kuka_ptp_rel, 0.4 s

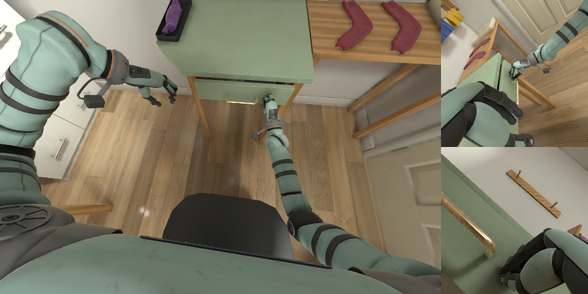R joints 24 -1 -5 76 -3 23 -10, 628 -108 673, 89 17 -43, 42 8 91, 0, tips 12 33 104, 18 40 104, 4 38 103. L joints 39 67 -6 129 115 -94 22, 440 211 865, 0 0 -100, -47 88 0, 24, tips 13 -21 104, 18 -58 105, 3 -58 105. Torso joints 128. Base. Camera 205 11 1203, 33 8 -94, 13 -99 -4

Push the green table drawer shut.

R: PTP_REL {A1 2.61, A2 -0.08, A3 0.77, A4 -4.34, A5 -0.14, A6 3.39, A7 -1.05}
L: PTP_REL {A1 -0.18, A2 -0.07, A3 0.02, A4 0.04, A5 -0.12, A6 0.04, A7 -0.07}
